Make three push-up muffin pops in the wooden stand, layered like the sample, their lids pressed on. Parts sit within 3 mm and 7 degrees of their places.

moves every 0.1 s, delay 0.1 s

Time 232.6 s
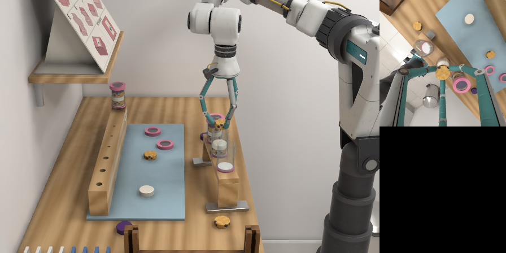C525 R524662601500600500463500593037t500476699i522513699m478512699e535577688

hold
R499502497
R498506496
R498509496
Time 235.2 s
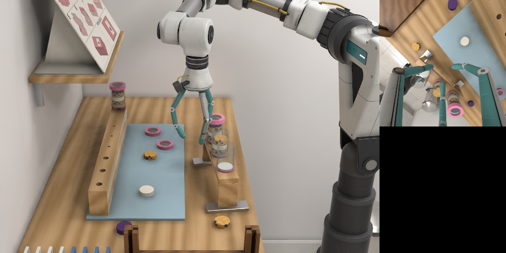C525 R503666582501600500463500593056t500465699i530517700m470517699e524578668

R457532459
R458533459
R458534459
R458535460
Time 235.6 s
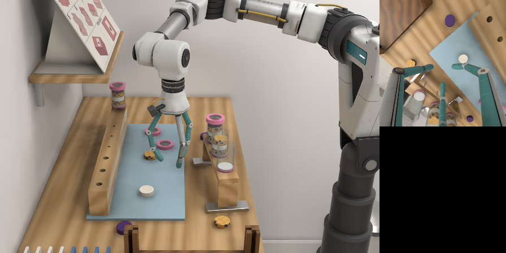C525 R488677568501600500463500593056t500465699i530517700m470517699e516585652

R458536460
R459537461
R460538461
R460538462
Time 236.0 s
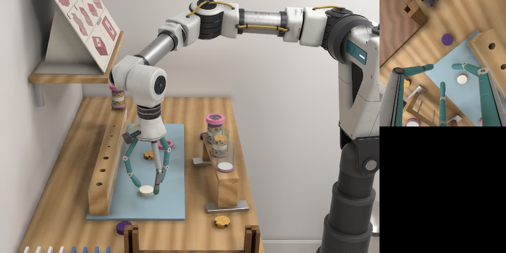C525 R474689555501600500463500593056t500465699i530517700m470517699e513595635

R462537464
R466535468
R475528475
R484520484
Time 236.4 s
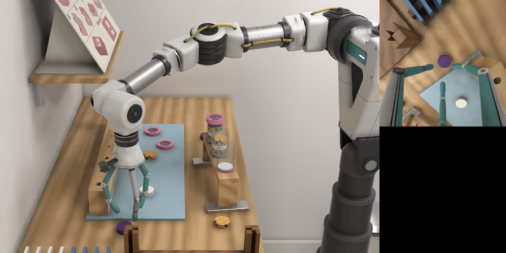C525 R461702544501600500463500593056t500465699i530517700m470517699e514607614

R492511491
hold
hold
R501499500
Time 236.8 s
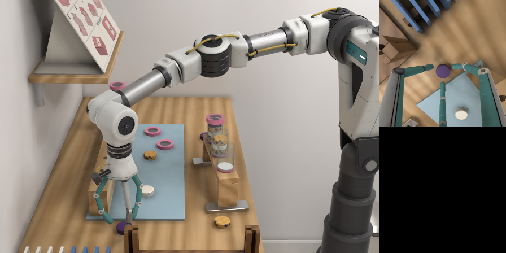C525 R457706540501600500463500593056t500465699i530517700m470517699e517613605

hold
hold
hold
R503502500t500502500i498499500m502499500
R504506501i496498499m503498500
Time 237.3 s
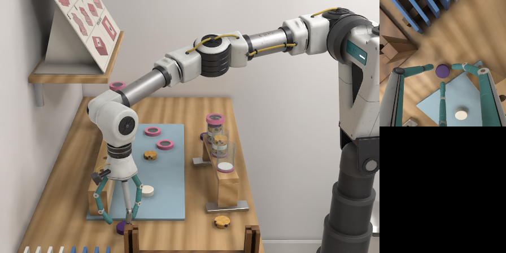C525 R457706541500600500463500593056t500465699i530517700m470517699e516613605

R504510501i498499500m502499500
R503511501t500502499i497498499m503498499
R502508500t500501500i500501500m499500500
hold
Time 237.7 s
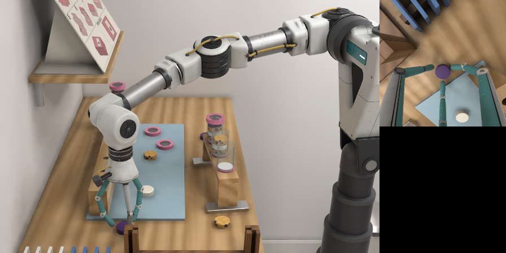C525 R458709541500600500463500593051t500468699i527516699m473516699e517615605

hold
Rt500502500i498499500m502499500
Rt500505500i497497500m504498500
Ri497497500m504498500
Rt500504500i496498500m504498500
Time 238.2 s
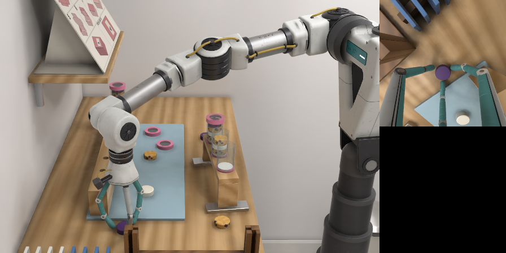C525 R458711541500600500463500593047t500470699i526515699m474515699e517615605

Rt500504500i496498500m504498500
Rt500504500i496498500m504498500
Rt500502500i498499500
Rm502499499
Ri498499499
hold
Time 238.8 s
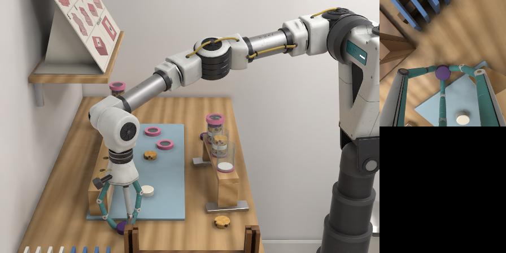C525 R458710541500600500463500593038t500475700i522513699m478513700e517615605

hold
R502492500
R504485502
R511473508
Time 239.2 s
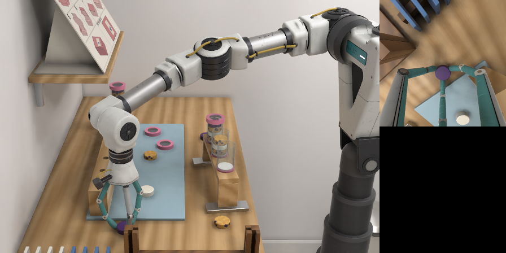C525 R458710541500600500463500593038t500475700i522513699m478513699e517615605

R521464517
R530459526e489462553
R538457533
R542459536
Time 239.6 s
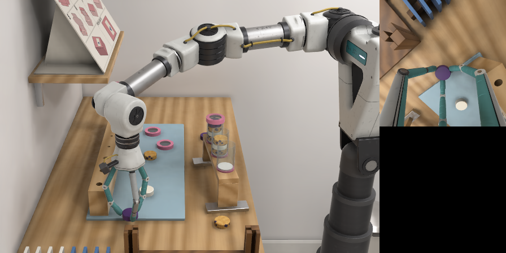C525 R463700545499600500463500593038t500475700i522513699m478513699e513606617

R544461538i499499500
R545463538
R546464539
R546464539
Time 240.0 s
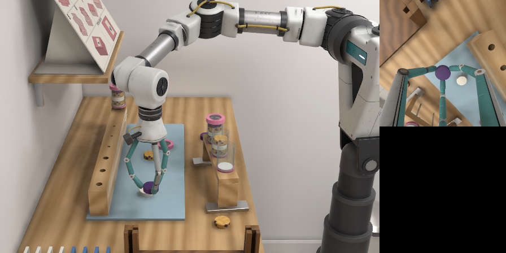C525 R477687558499600500463500593038t500475699i522513699m478513699e513593638

R546465539m501499500
R546467539e516476549
R547468540
R547470541
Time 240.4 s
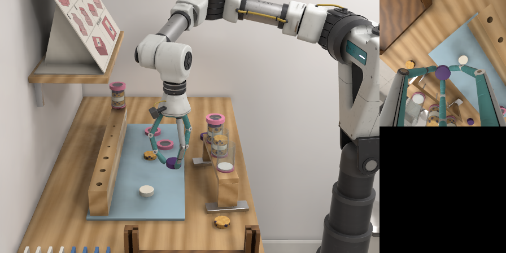C525 R492676572499600499463500593038t500475699i522513699m478513699e517585655

R548471541
R548472541
R548474541
R547479540e529492545
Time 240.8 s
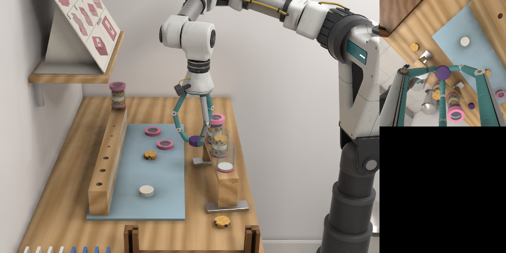C525 R507666586499600499463500593038t500475699i522513699m478513699e525579672

R543485537i498500500
R533494528
R522502517
R511505507i499499499
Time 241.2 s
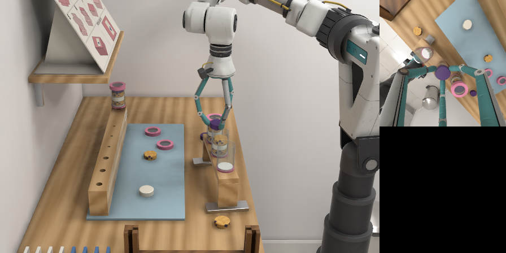C525 R521661599499600499463500593038t500475699i522513699m478513699e534576686

hold
hold
hold
hold
